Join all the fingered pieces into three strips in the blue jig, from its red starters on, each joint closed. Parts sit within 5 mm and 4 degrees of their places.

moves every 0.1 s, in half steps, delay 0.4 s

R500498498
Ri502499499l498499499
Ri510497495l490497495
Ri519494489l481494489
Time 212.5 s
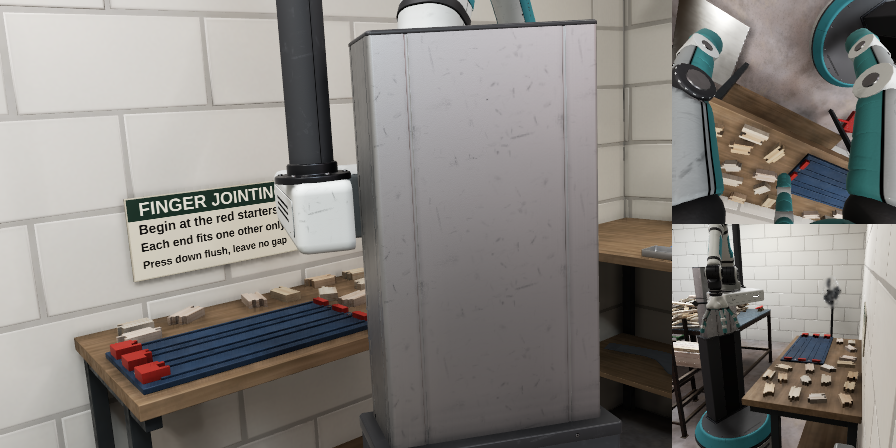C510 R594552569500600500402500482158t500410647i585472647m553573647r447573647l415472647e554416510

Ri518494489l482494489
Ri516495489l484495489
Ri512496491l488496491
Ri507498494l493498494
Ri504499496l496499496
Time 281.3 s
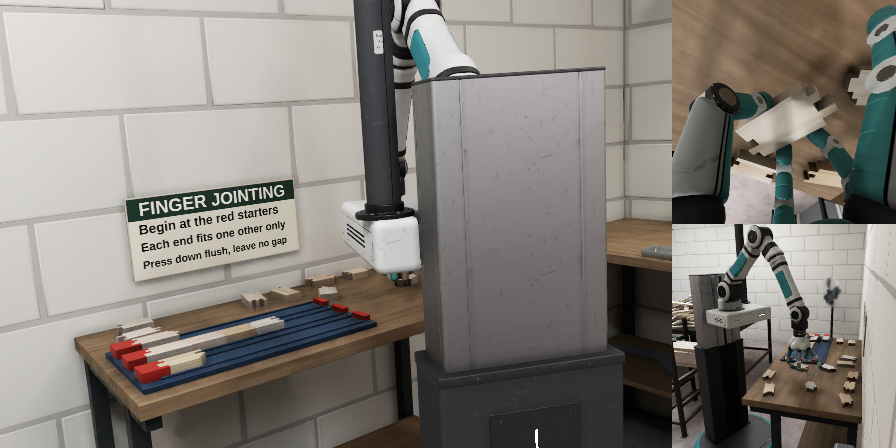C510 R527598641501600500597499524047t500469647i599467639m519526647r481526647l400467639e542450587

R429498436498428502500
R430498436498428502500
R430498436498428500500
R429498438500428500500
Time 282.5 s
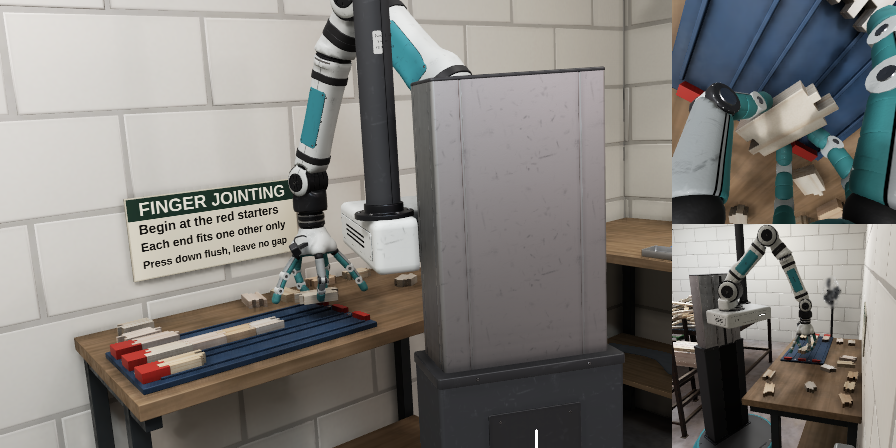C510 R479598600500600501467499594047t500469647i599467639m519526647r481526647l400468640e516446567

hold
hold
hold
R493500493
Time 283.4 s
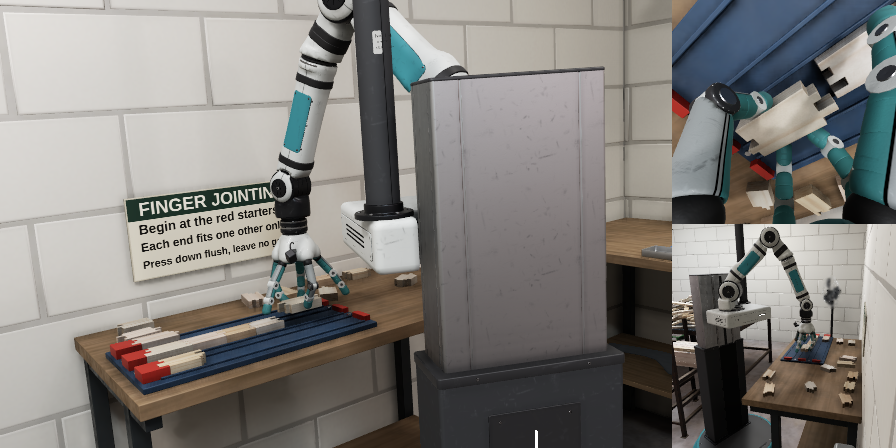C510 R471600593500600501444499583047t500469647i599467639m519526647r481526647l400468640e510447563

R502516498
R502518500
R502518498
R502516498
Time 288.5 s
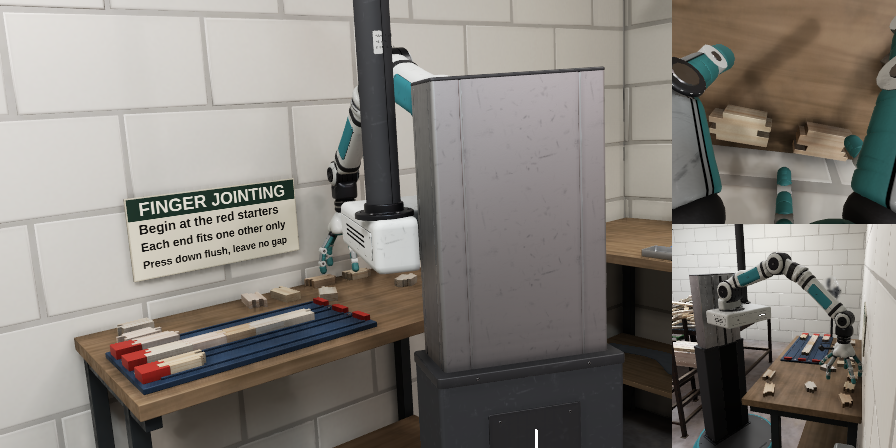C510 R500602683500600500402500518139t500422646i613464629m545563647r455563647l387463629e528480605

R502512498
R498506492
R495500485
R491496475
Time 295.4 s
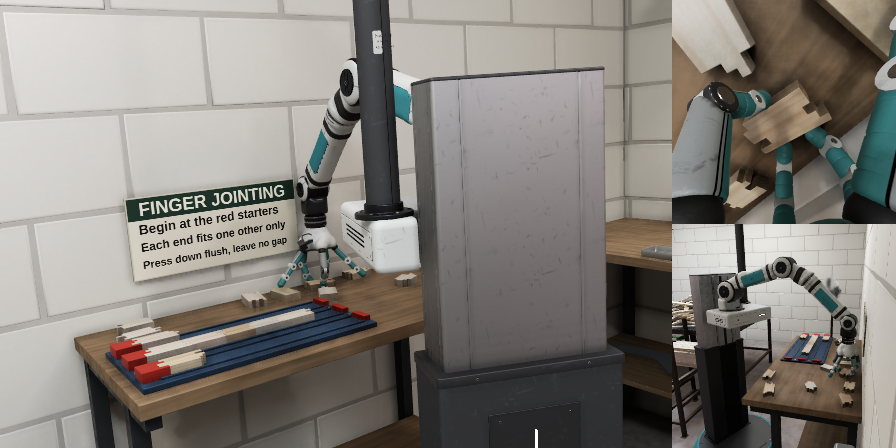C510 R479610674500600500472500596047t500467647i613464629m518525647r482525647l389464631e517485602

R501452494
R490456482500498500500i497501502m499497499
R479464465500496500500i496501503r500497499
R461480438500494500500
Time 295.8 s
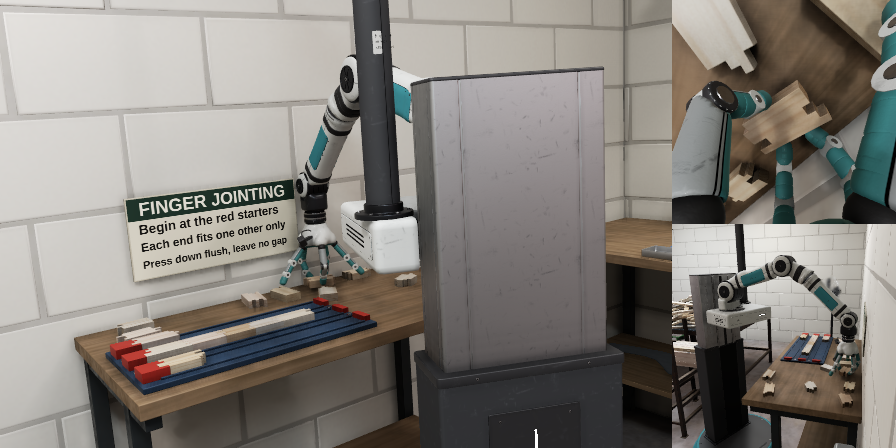C510 R479606674500600500472500596047t500467647i605466635m518525647r482525647l394465635e517483601

R447492415500492500500m500497499l501500501
R436496400500490500500
R433496395498490500500
R432498393498490500500
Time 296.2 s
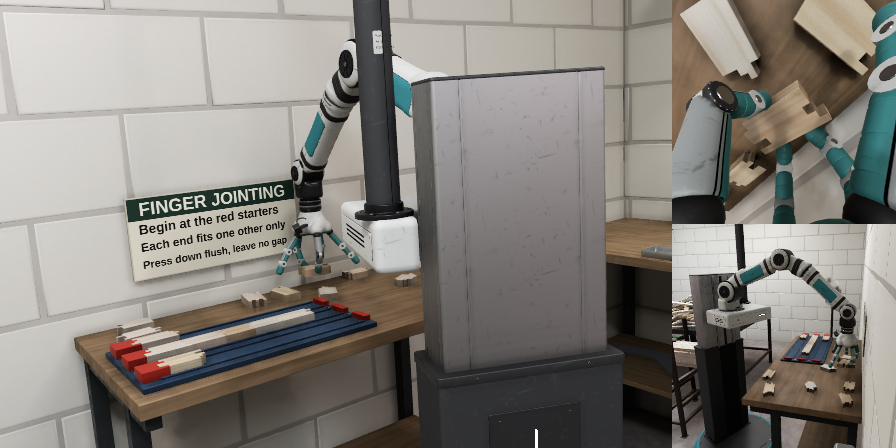C510 R476598669500600500470500595047t500467647i601467638m518525647r482525647l394465635e517475598

R432498393500490500500
R432498393500490500500
R431498395498490500500
R432498393498488500500
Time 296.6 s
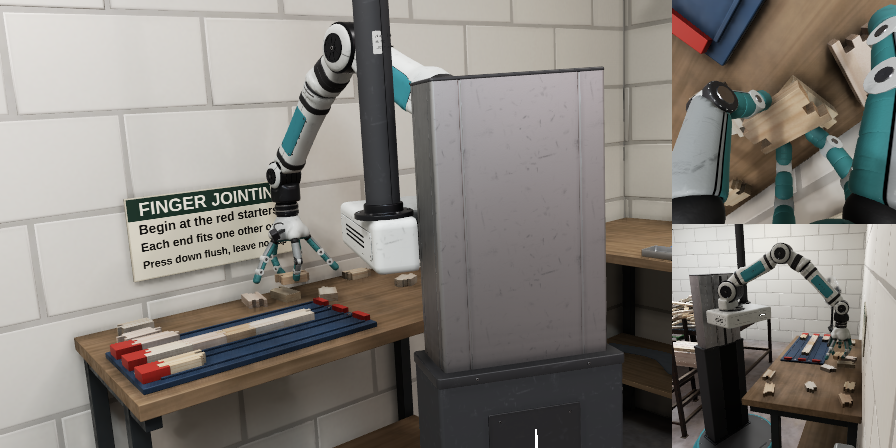C510 R461598647500600500463500593047t500467647i600468639m518525647r482525647l395466636e510468588

R432498393500488502500
R430496393500490502500
R433498395498490500500
R433502395498490500500
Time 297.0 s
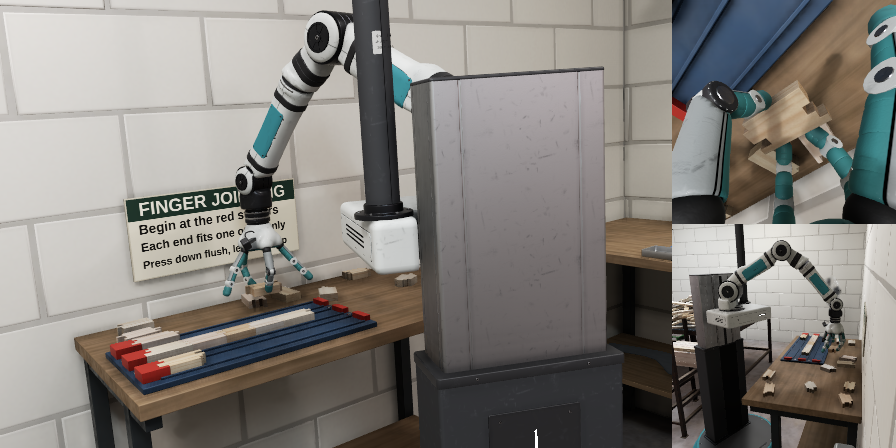C510 R446598624501600500456500590047t500467647i600468639m518525647r482525647l395466636e502464577

R435504397498490500500
R444504409500490502500
R456502429500492502500
R473502454
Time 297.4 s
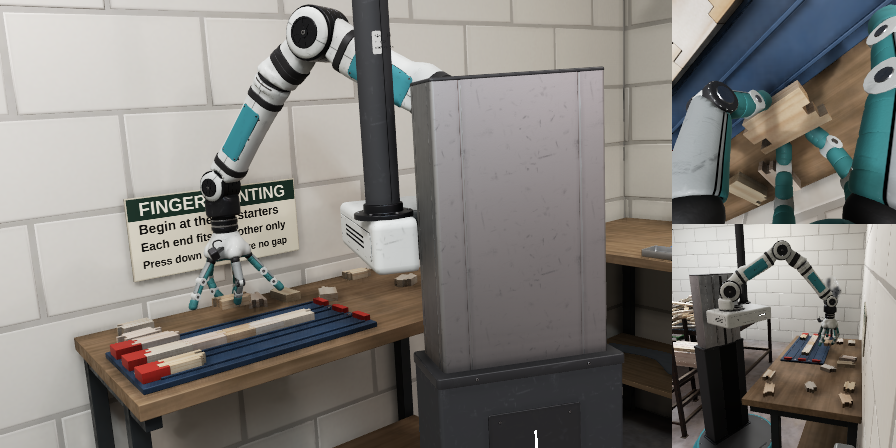C510 R430598601500600500449500586047t500467647i600468639m518525647r482525647l395466636e494463566

R488500478498498500500
R497498493
hold
hold
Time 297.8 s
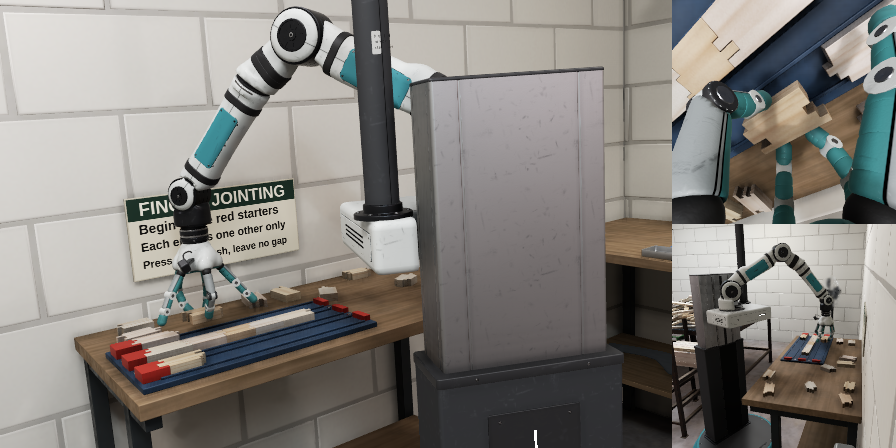C510 R419599583500600501444500583047t500467647i600468639m518525647r482525647l395466636e488465556

R493500493
R486502489498500500500
R485504487498500498500
R488504490
R495508493
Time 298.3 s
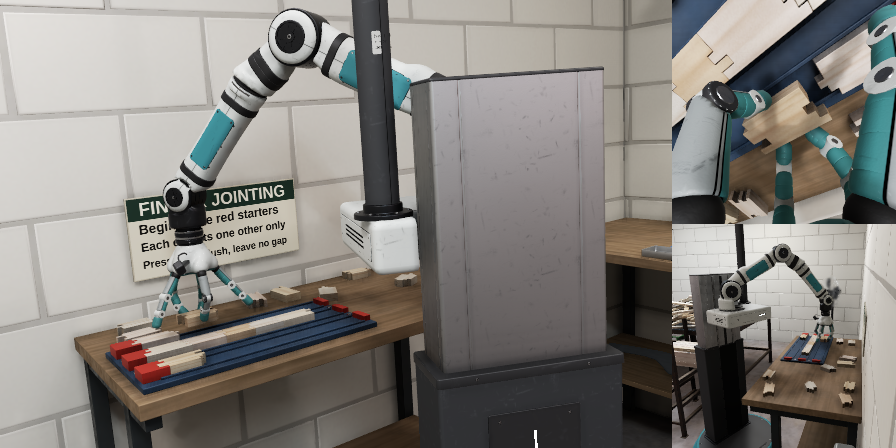C510 R417599582500600500443500582047t500467647i600468639m518525647r482525647l395466636e487466555

R500510498
R502516500
R502518500
R502518498
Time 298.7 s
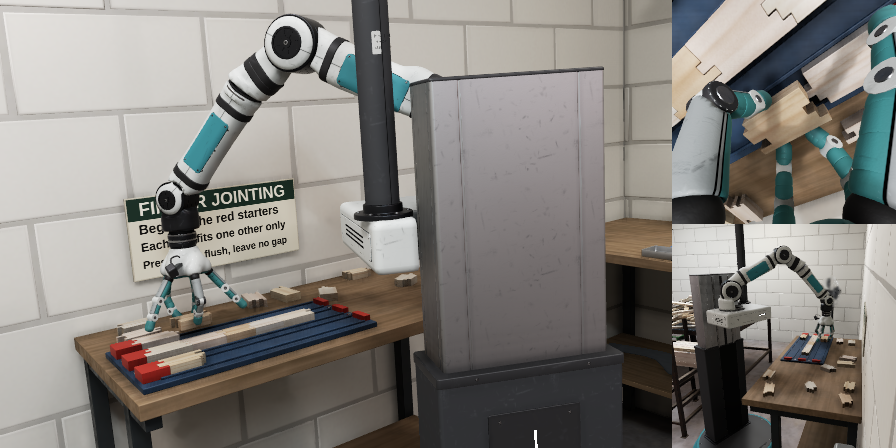C510 R414601579501600499443502582047t500467647i600468639m518525647r482525647l395466636e484469554

R502516498
R499510496
R499504496m501497499r499497499
R499498496
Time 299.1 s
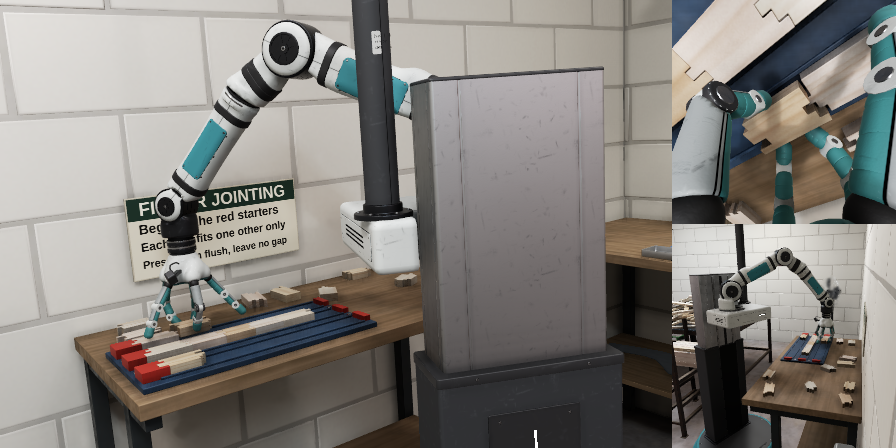C510 R414604579501600499443502582047t500467647i600468639m518525647r482525647l395466636e483471555

hold
hold
hold
Rt500502499m500499500r500498500
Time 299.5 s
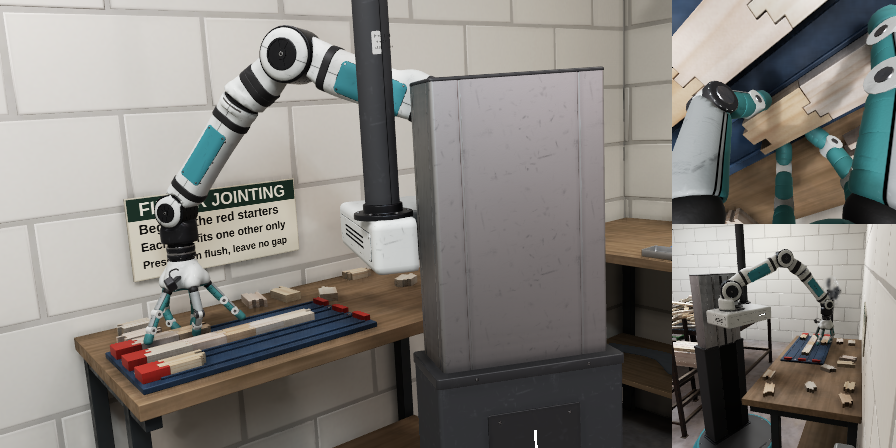C510 R413607579501600499443502582047t500467647i600468639m518525647r482525647l395466636e482473555

R502496500t500501500m500500501r500500501
Rt500499500m500501500r500501500
R502494500m501501500r499501500
R502490500t500499499
R502482498t500499500m502501500r498501500
R502474498t500495500i501500499m503504500r497504500
R500468500t500496500i507498495l496499497
R488470502i509497493m503503500l495499496
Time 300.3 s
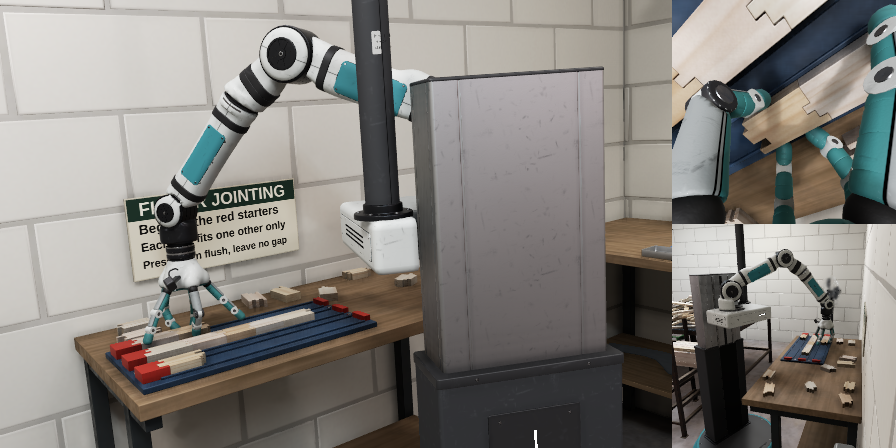C510 R413607579501600499443502582049t500466647i600468639m518526647r481526647l395466636e482473555

R473476507502498500500i509497493
R449486512502496500500i507498494m501501500l496499496
R430496518500494502500i505498496l496499496
R419504522500494502500
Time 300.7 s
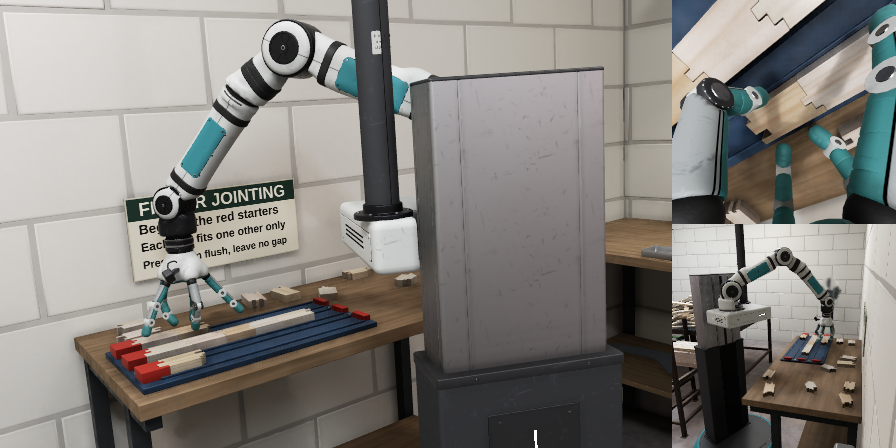C510 R413602579501600499443502582057t500462647i601467638m521529647r479529647l395465636e483470554

R417508522500494502500l498499498
R426510518500494502500
R440508514502494502500
R461504510l496499496
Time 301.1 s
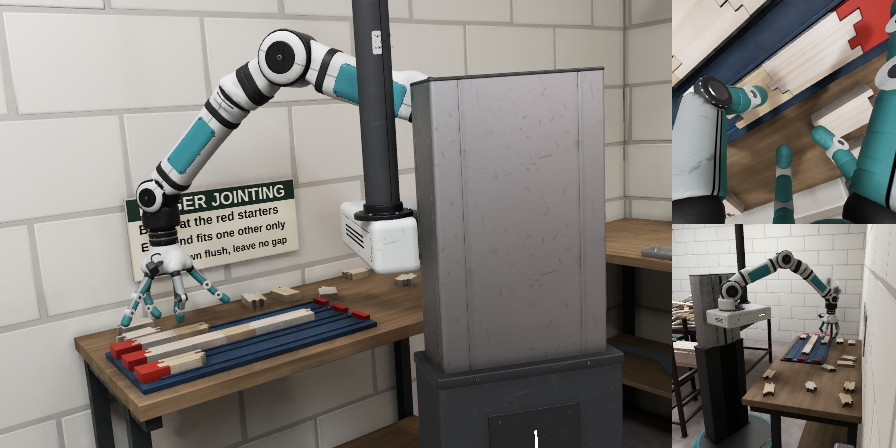C510 R402599582501600499441501581060t500462647i611464630m522530647r478530647l392465633e480476555

R482500503
Rl497499498
R502496498l495498496
Rl496499496
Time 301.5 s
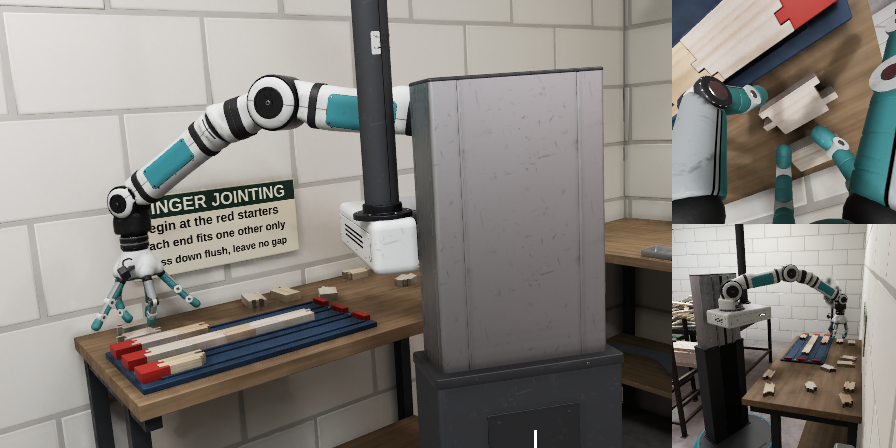C510 R385601586501600500437501578060t500462647i613463629m522531647r478530647l392465634e473496556

Rl497499497
R504500499
R504510499l496499496
R504522497
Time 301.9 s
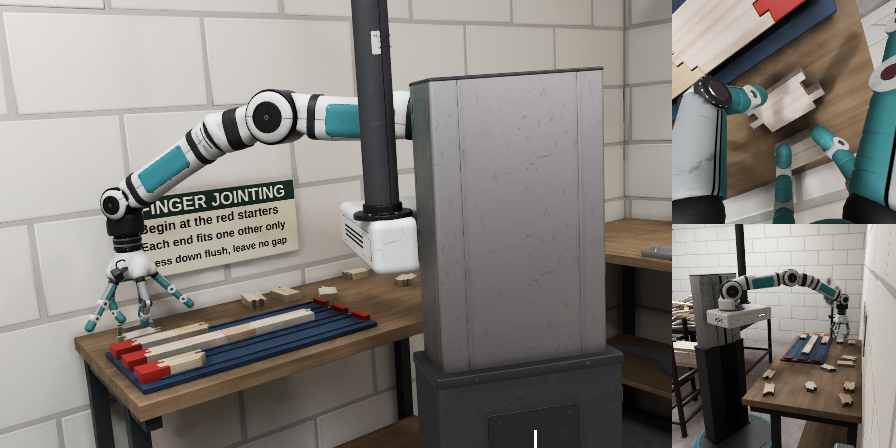C510 R383602587500600500437500578060t500462647i613463629m522531647r478530647l390464632e473500556

R504528497l497499497
R502528498t500502500m498498500r502498500l498499498
R502522500t500505500m496495500r504495500
R504514499t500508500m494492500r506492500
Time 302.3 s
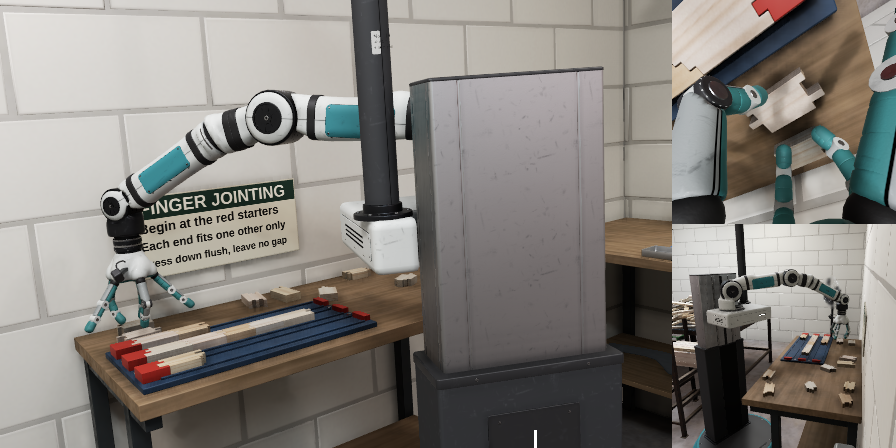C510 R383603587500600500437500578060t500462647i613463629m522531647r478530647l389464631e473501556

Rt500510500m496495499r504495499
R504500497t500505500m496495499r504495499
Rt500502499m498497499r502497499
Rt500503498i497501502m498495498r503495498l502501501
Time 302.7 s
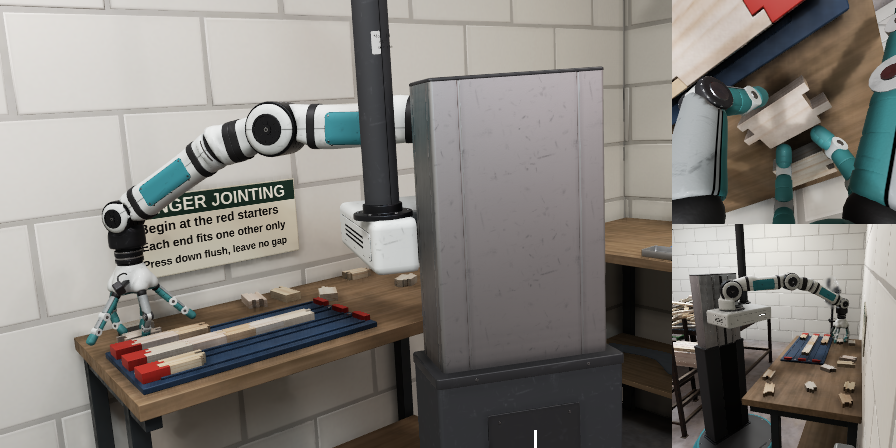C510 R383609587500600500437500578056t500464647i613463629m521529647r479528647l389464631e472506557

R504496497i496502504m498496498r502495498l503501503
R504484497i495502505l504501503
R504470499i494502505m499497499l502501502
R504458499i496501503r501497499
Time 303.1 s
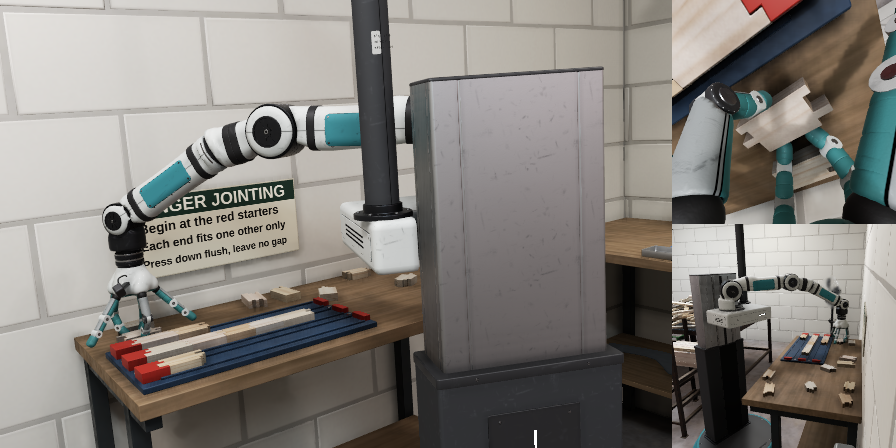C510 R383610587500600500437500578047t500468647i613463629m518526647r482525647l388464630e472507557

R508450498
R520454500t500505498i497501502m500497499
R539464503500502500500i496501503l501500500
R566480505
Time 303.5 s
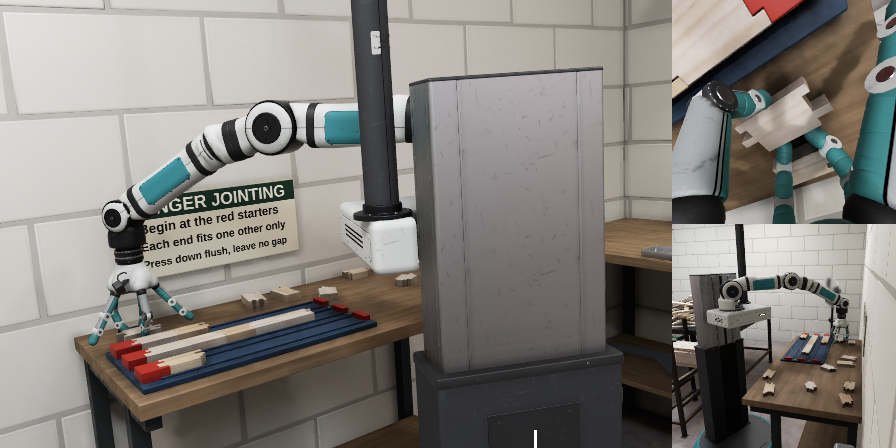C510 R383607587500600500437500578046t500467647i607465634m517524646r483524647l395466636e472504556

R589490507500504500500i497501502r500496499
R605496508500506500500l504501502
R612498509500506500500l505502503
R614502510
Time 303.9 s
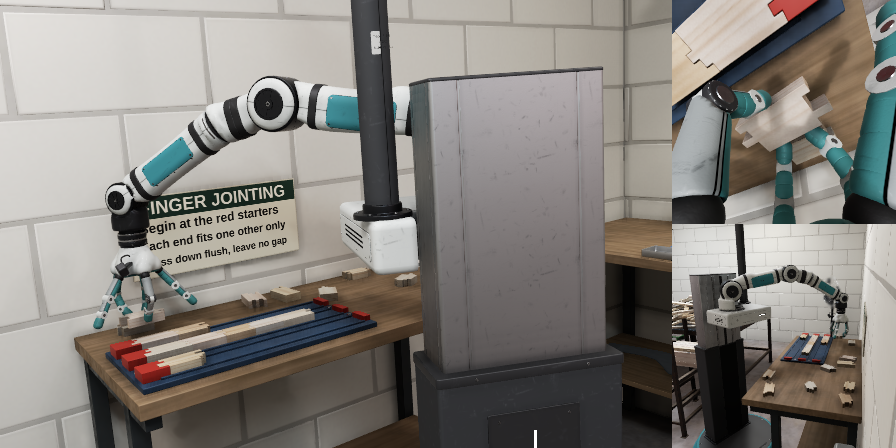C510 R387599587500600500437500578046t500467647i603466637m518525647r483524647l394466636e475492557

R612504509500504498500
R599506507500506498500
R580504505
R554502504
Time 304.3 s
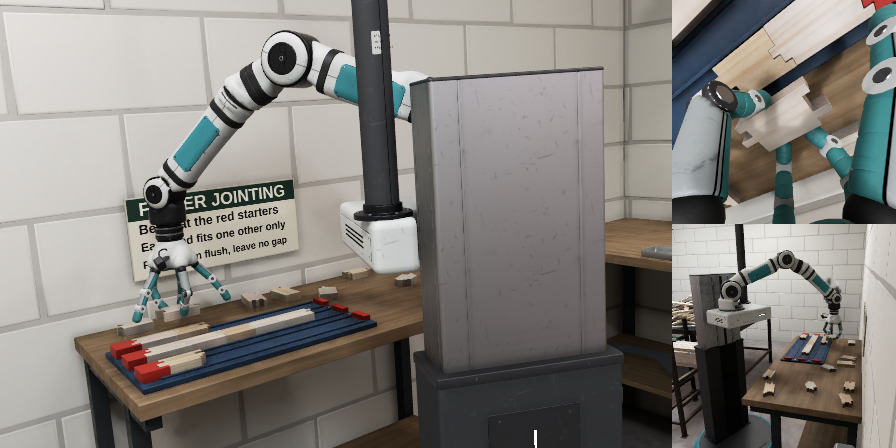C510 R408598590499600500440499580046t500467647i600467639m518524647r482524647l398467638e483473558

R529500501
R510500500
hold
hold
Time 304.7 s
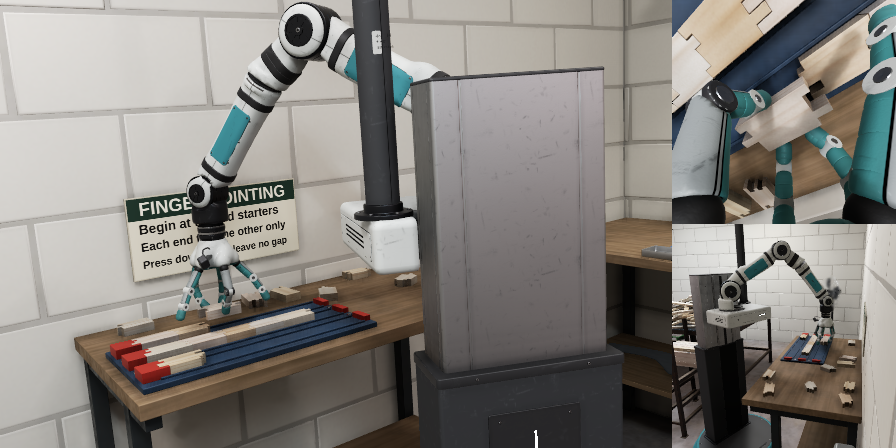C510 R429599592499600500443499582046t500467647i600467639m518524647r482524647l400468639e492462560

hold
R493498493500502500500
R483502487500502498500
R483502487
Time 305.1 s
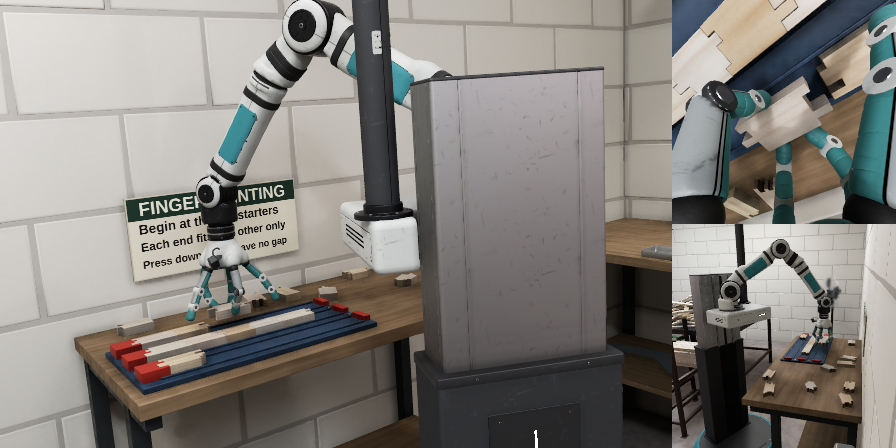C510 R432600592500600500443500582046t500467647i600467639m518524647r482524647l400468639e493461560

R488502490
R495506493
R499512496
R500516498
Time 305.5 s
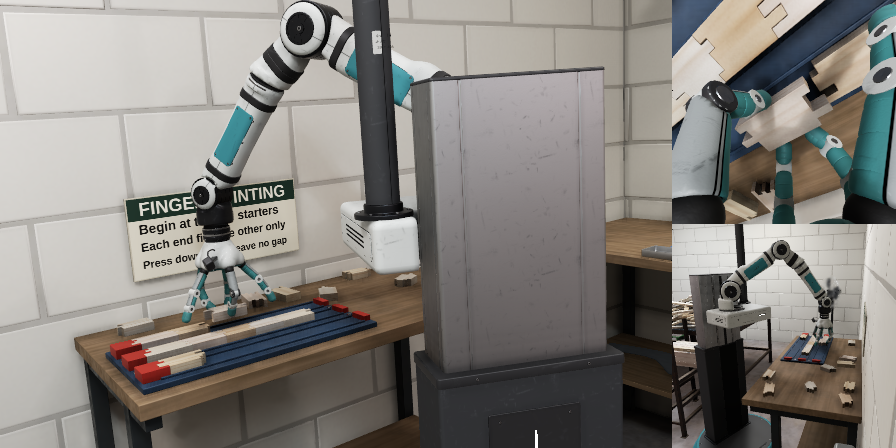C510 R430600590501600500443501582046t500467647i600467639m518524647r482524647l400468639e492462560

R500518498
R502518498
R502516498
R500508498
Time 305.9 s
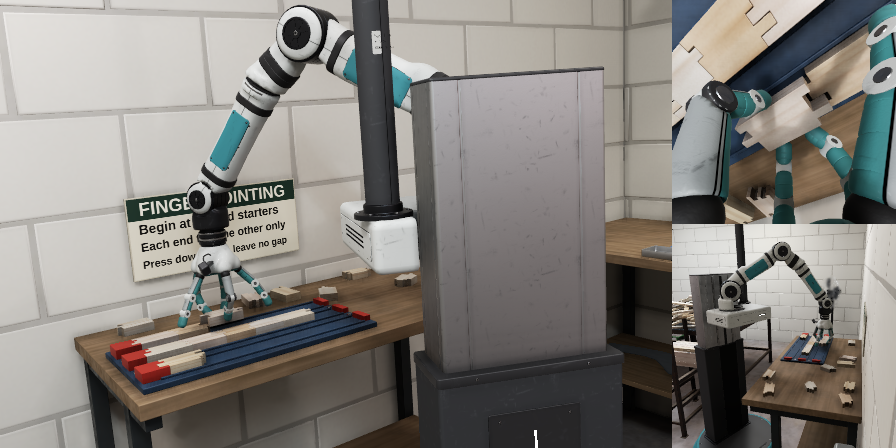C510 R428603589501600500443501582046t500467647i600467639m518524646r482524647l400468639e490464560

R499502496
R499500496
hold
hold
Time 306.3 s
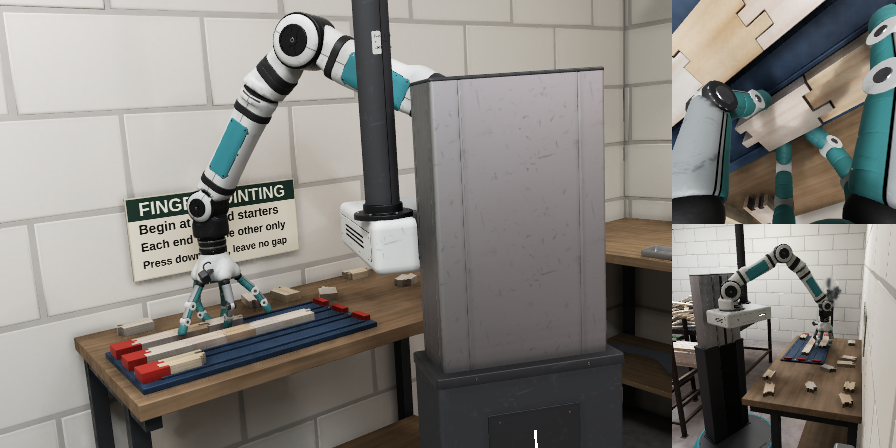C510 R428607589501600500443501582046t500467647i600467639m518524646r482524647l400468639e488467560

R502498498t500503499m500499500r500498500
R502496498t500501500m500500501r501500500
Rt500499500m501500500r500501500
R502494500m501500500r499501500
R502490500t500499500m501501500
R502482500t500499500m501501500r499501500
R504472499t500495500i501500499m503504500r497504500l499500500
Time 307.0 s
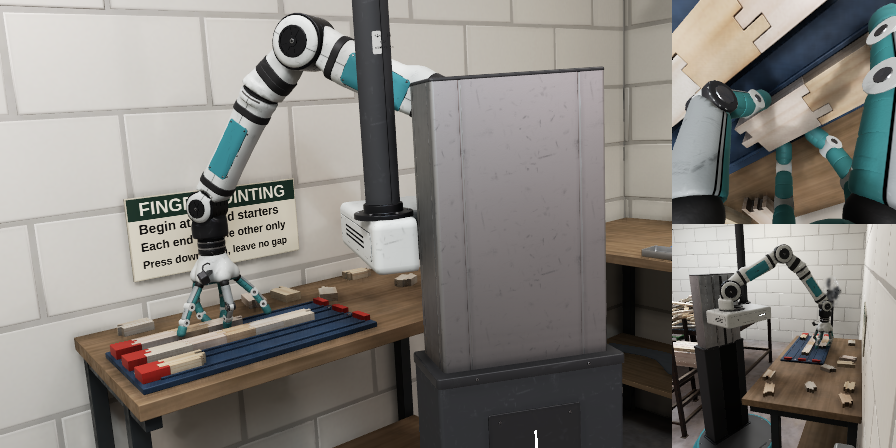C510 R427607589501600500443501582047t500466647i600467639m518525647r482525647l400468639e488467560

R506466501t500492499i506498495m505507499r494508499l493498496
R515470513t500490499i509497493m507510499r493510499l492497494
R527476532t500489500i509497493m508510500r493510500l491497493
R546486558t500489500i506498495m508510500r493510500l493497494
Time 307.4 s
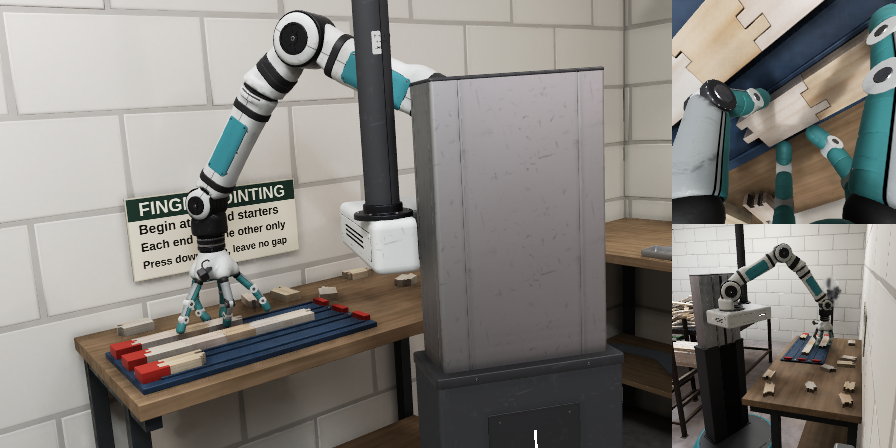C510 R427605589501600500443501582050t500465647i600467639m519526647r481526647l400468639e489466560

R562494580t500489500i504499496m507510500r493510500
R573498594t500489500m507510500r493510500
R576498599t500489500i502499498m507510500r493510500l499500499
R579498601t500489500i501500500m507510500r493510500
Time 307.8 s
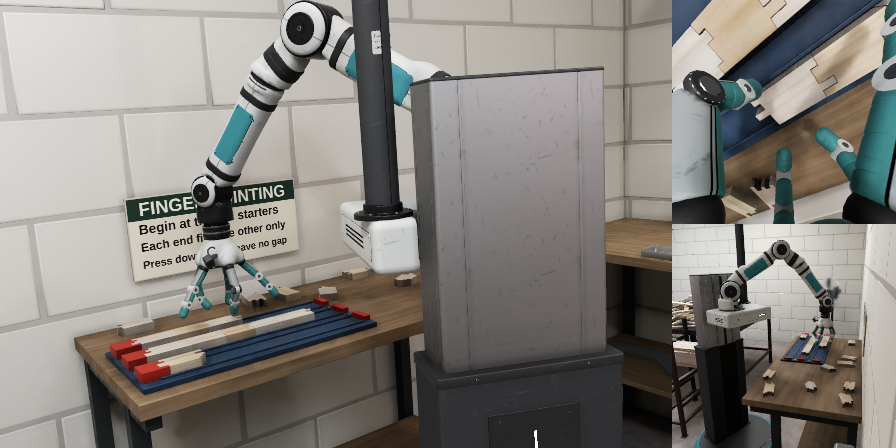C510 R431599594501600500443500582075t500453647i609465632m526536646r474536647l392465633e492462561

R578498599t500490500m507509500r493509500
R578498599t500494500i501500500
R579498601
R579498601
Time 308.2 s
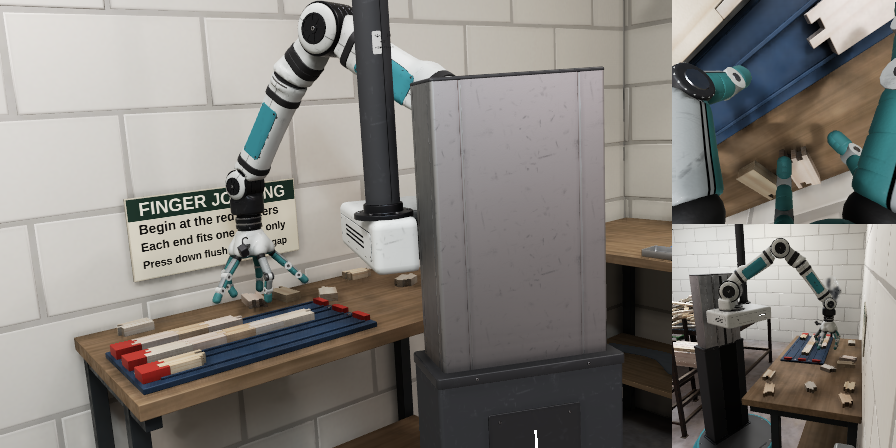C510 R447599615501600500443501582102t500439647i612464629m534547647r466548647l388464630e500461571

R579498601
R578498599
R578496599502500502500
R578498599
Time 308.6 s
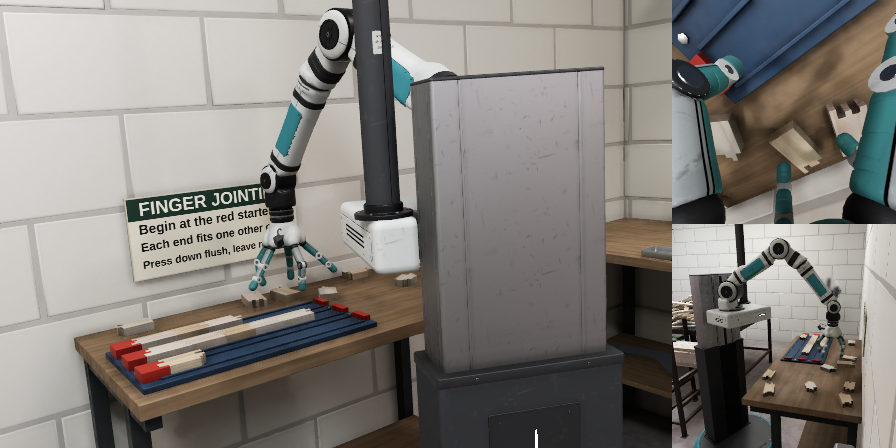C510 R464599637501600499443501582119t500432647i613464629m540554647r460555647l387464629e508462582

R577500601
R576506599
R576508595
R567508583
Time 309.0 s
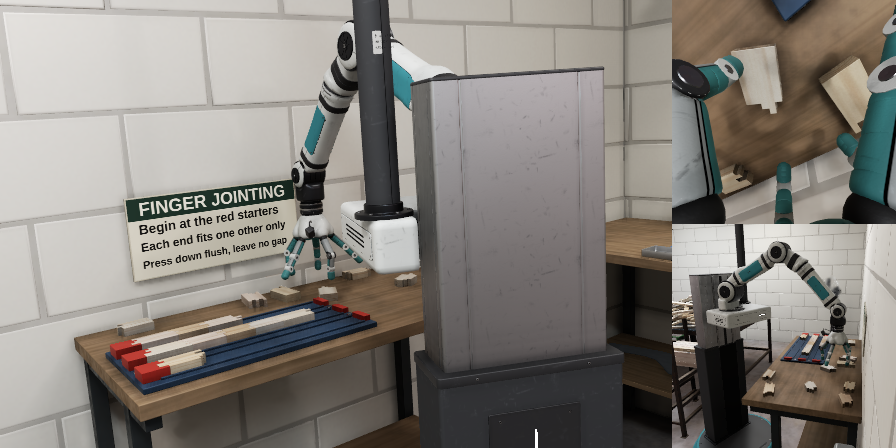C510 R481599659500600500443500582120t500432647i612464630m540555647r460555647l387464629e517467592

R554508567
R535506542
R518502519
R505498505
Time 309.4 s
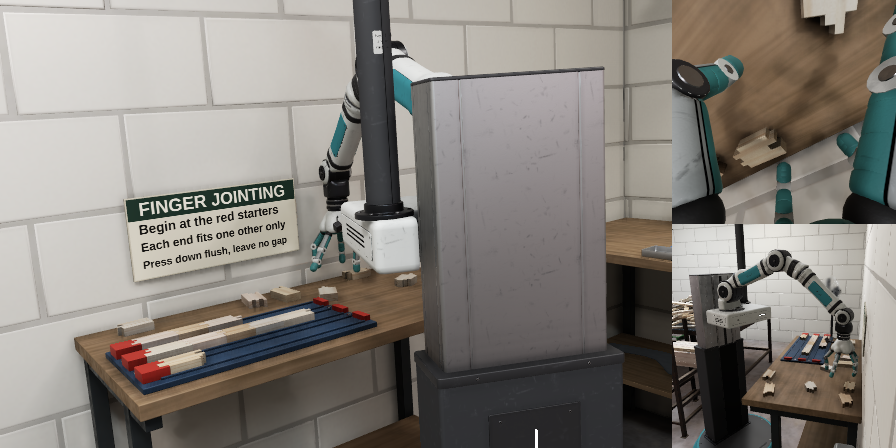C510 R497600681500600500443500582120t500432647i612464630m540555647r460555647l387464629e526477602

hold
hold
R502510500
R502522500
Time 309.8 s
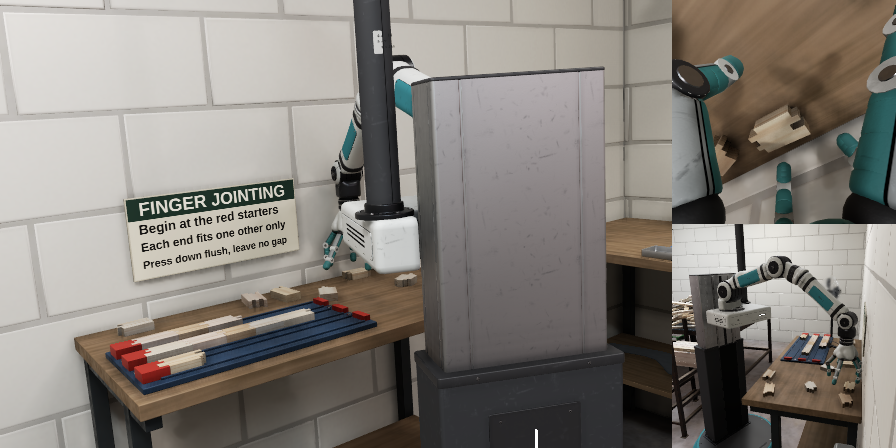C510 R503602689500600500443500582120t500432647i612464630m540555647r460555647l387464629e530484607

R502530498
R502530500
R502522500
R503514495
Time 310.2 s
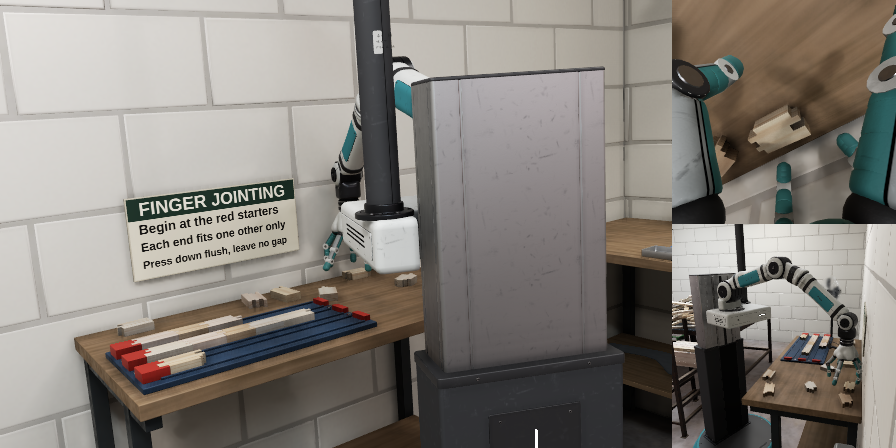C510 R503604689500600500443500582120t500432647i612464630m540555647r460555647l387464629e530485607

R504504491
R505500485
R508496476
R509496472
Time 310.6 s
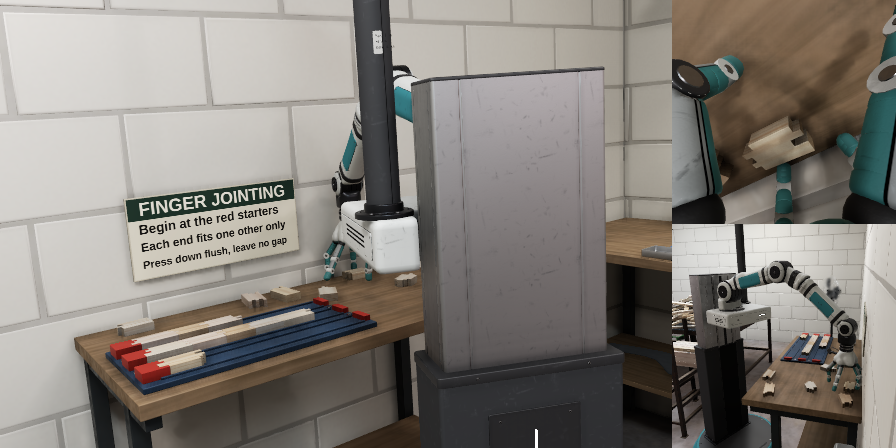C510 R503610689500600500443500582120t500432647i612464630m540555647r460555647l387464629e529489609

R509498474
R506496480t500505500m499499500r501499500
R502486491t500508500m497496500r503496500
R500474502t500511500m495493500r505494500
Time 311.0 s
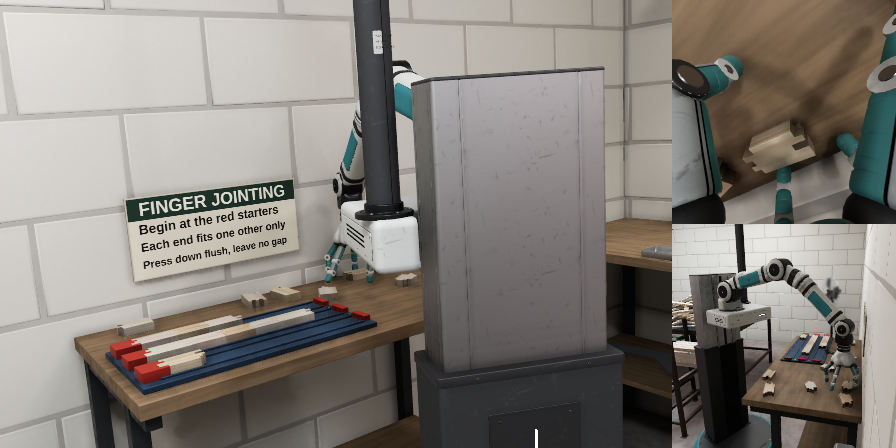C510 R504610686500600500443500582120t500432647i612464630m540555647r460555647l387464629e529487608

R502466502t500509500m493491500r506492500
R502466500t500506500m493490500r507491500
R502476502t500504500m493490500r507491500
R502488502t500504500m493490500r507490500
